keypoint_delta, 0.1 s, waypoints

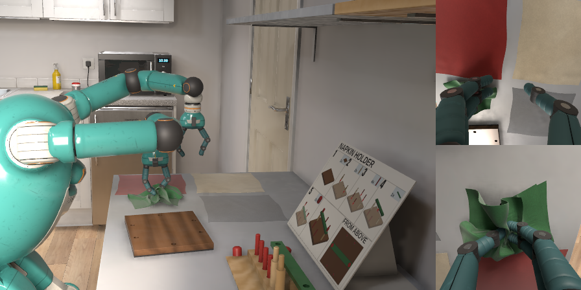R -199 522 1597, 0 100 0, -98 0 -17, 0, tips 0 -12 146, 12 4 147, -12 5 147. L -83 415 1728, -1 100 1, 98 1 19, 52, tips 0 35 145, 12 -34 146, -12 -34 146. Base. Camera 559, 1 22 98, 100 -3 0

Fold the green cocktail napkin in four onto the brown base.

R500462500501500500501500500t500516493i500489494m500488494 L499500500501499500501500501t500500500i500500500m500500500 B500500500
